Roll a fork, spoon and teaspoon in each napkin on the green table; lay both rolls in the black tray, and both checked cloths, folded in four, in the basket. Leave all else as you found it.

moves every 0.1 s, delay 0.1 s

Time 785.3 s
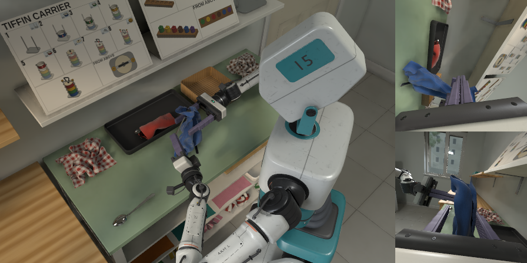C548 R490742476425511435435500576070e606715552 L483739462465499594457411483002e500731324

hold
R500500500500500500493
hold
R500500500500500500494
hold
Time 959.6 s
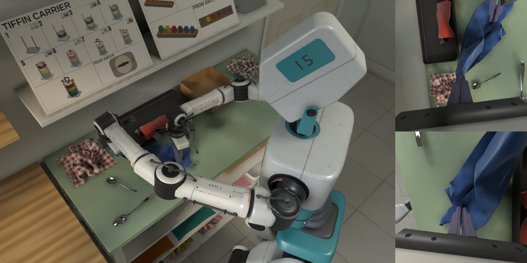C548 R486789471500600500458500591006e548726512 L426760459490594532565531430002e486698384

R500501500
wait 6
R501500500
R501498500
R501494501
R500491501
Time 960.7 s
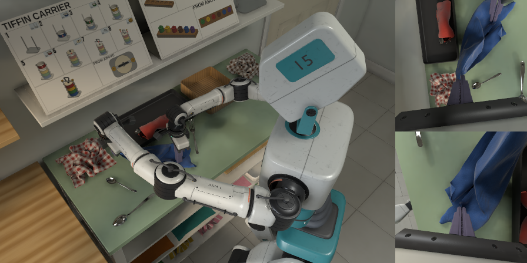C548 R486788471500600500458500591002e548726513 L426761459490594532565531430002e486698384

R500488501
R501486501
R501485501
R501486501
R501487500
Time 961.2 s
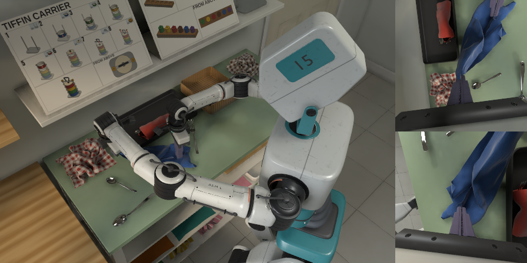C548 R487781472500600500458500591002e548723514 L426760459490594532565531430002e486698384

R501490500
R501493501
R500495501
hold
hold
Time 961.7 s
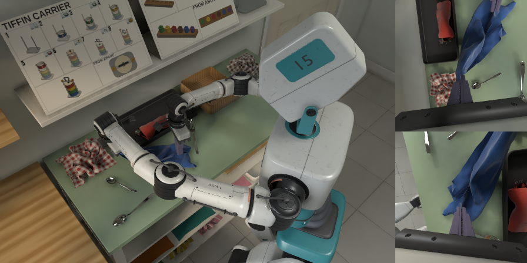C548 R487776472500600500458500591002e548720514 L426761459490594532565531430002e486698384

hold
R501498500 L501497499
R502494500 L502494498
R502489502501499501500 L503490497
R503486503 L504486496
R505482503501498501500e501486506 L506482495
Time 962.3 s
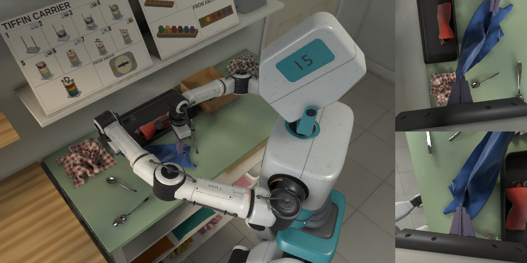C548 R488773472499600501457499590002e548719515 L427757458490594532565531430002e485697382

R505479504502498501500e501478507 L507480494
R505477504502498501500e502477507 L507479494
R506477504501498501500e503478507 L507479493
R506478504501498500500e503479506 L507478493
R506478503502498500500e503478504 L507478493
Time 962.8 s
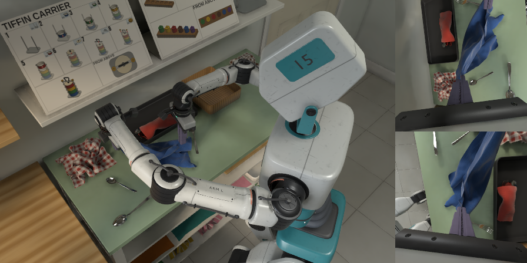C548 R491761474497600503454495589002e549709519 L431746455490594532565531431002e485691376

R506477503502498501500e504478504 L507479494
R505477504502498501500e505480505 L507479494e503488493
R505477504501498501500e505481504 L508479494499500500500
R505477504501498501500e507475504 L508478493
R507478504502498501500 L509480493
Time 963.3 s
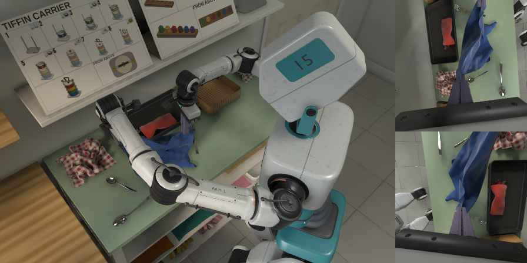C548 R494748476495600506451492587002e552697521 L435734451490594532565530430002e486684372

R507476503502498501500e506481502 L509480493499500500500
R508475503502498501500e508477502 L510480494498501501500
R509475503502498501500e508477501 L511481493498501501500
R509475503502497501500e509478501 L511481493498500500500
R509474503502497501500e510476500 L511480493498500500500
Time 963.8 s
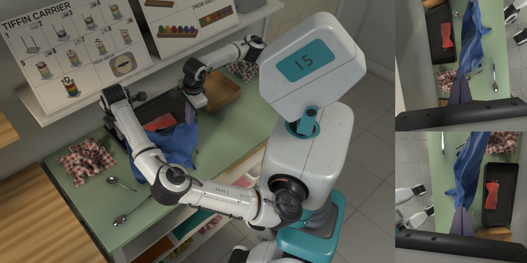C548 R498735478492599510448488584002e556685523 L440723448489595529564530429002e488678368

R510474503502498500500e512474499 L512481494498500501500
R510474503502498500500e513474498 L512481493498500501500
R510474503502497501500e512479499 L511481493498500501500
R510474503e513480499 L511481493498500500500
R510474503501498501500e514478497 L512481493498501500500
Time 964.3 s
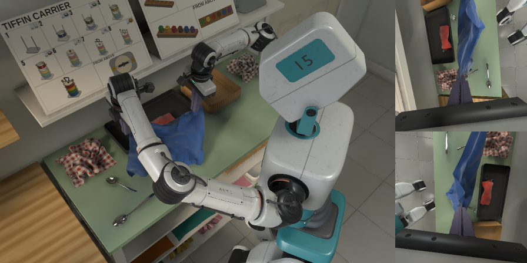C548 R503721480490599513444484581002e562672523 L446712444487596526564528429002e491672365

R510474502502497501500e515477496 L511481493498501501500
R510474502502497501500e515477495 L511480493498500501500
R510474503502498500500e513481495 L511480493498500501500
R509474503502498500500e513483495 L512481494498500501500
R509475503502497501500e516481494 L512481494498500500500
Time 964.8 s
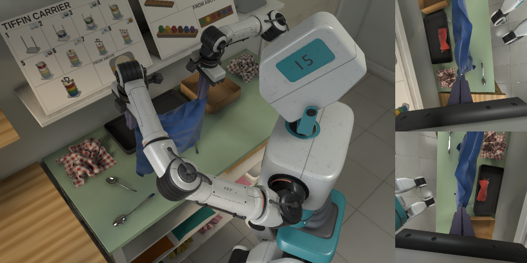C548 R509706481488598515441481578002e570660521 L453702440486596523563527427002e494666363

R510475503502497501500e518480493 L511481493498500500500
R510474503502498501500e517482492 L511481493498500501500
R508477502502498501500e513486493 L510483494498500501500
R507482502502498501500e511488494 L508486495498500500500
R505487502e510490494 L505491497
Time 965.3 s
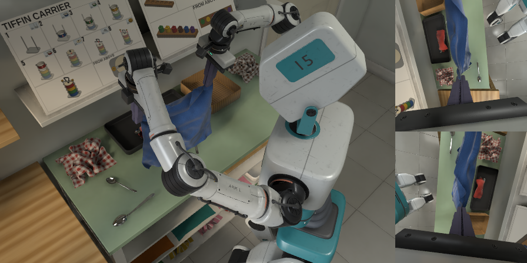C548 R514693482485597518437477574002e579650517 L459691436484597519563525426002e497661363

R503491501e507493495 L503494498499500500500
Re503496497
hold
R500500500
L500500500
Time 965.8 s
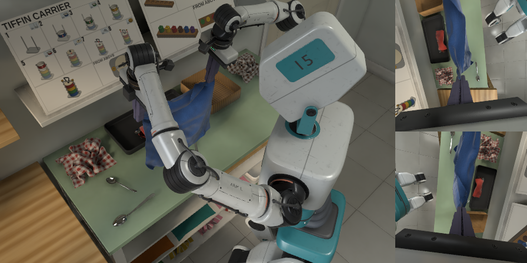C548 R515690483484597518437476574002e582647515 L460689436484597518563524426002e498659364

hold
hold
hold
hold
hold
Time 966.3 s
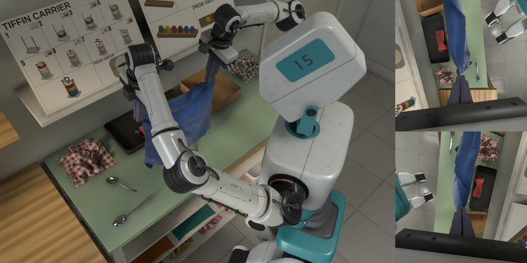C548 R515690483484597518437476574002e582647515 L460689436485597518563524426002e498659364

hold
hold
hold
hold
hold
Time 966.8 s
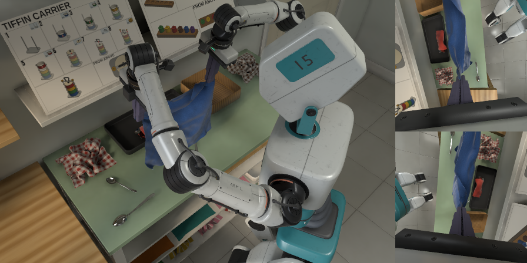C548 R515690483484597518437476574002e582647515 L460689436484597518563524426002e498659364

hold
hold
hold
hold
hold
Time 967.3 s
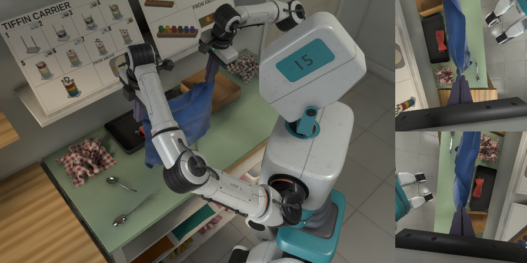C548 R515690483484597518437476574002e582647515 L460689436484597518563524426002e498659364

hold
hold
hold
R502500501
R503500503
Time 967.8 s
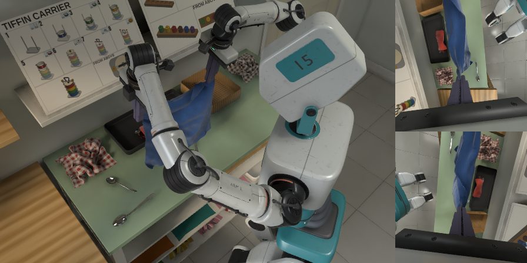C548 R515690483484597518437476574002e582647515 L460689436484597518563524426002e498659364

R503500503
R503500503
R504500503
R504500503
R504500503
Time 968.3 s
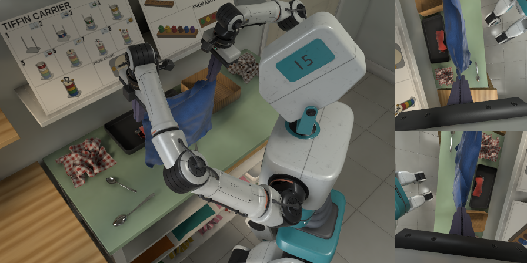C548 R517690485484597518437476574002e584647517 L460689436485597518563524426002e498659364

R503500503
R503500503
R503500503
R504499503
R504499503
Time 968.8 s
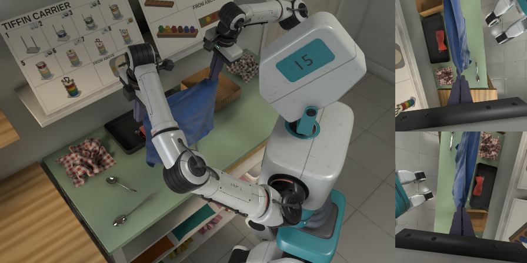C548 R519690486484597518437476574002e585648518 L460689436485597518563524426002e498659364

R504500503
R503501503
R503500503
R504500503
L499500499500500501500
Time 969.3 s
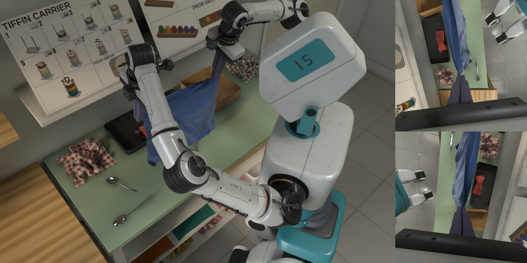C548 R521690488484597518437476574002e587648520 L460689436485597518563524426002e498659364

R499500499 L500500500500500500500
R498500499
hold
hold
hold
